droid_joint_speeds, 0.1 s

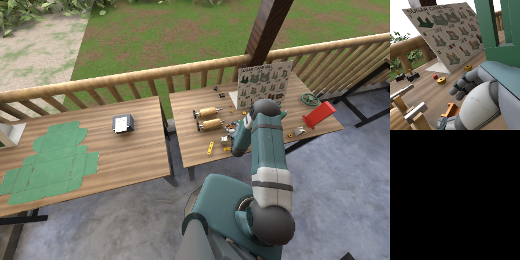R joints -18 75 114 -80 68, 562 201 793, 47 74 -48, 86 -50 9, 43, tips 15 18 124, 21 75 126, 4 76 125. Torso joints 692. Base. Head 26 61. Camera -1 202 1626, 44 21 -87, 44 -90 0

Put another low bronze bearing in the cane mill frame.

[0.00, 0.10, -0.09, -0.02, 0.00, 0.55, 0.000, 0.000, 0.000, 0.000, 0.000, 0.000, 0.000, 0.000, 0.000, 0.000, 0.000, 0.000, 0.00, 0.00, 0.00]
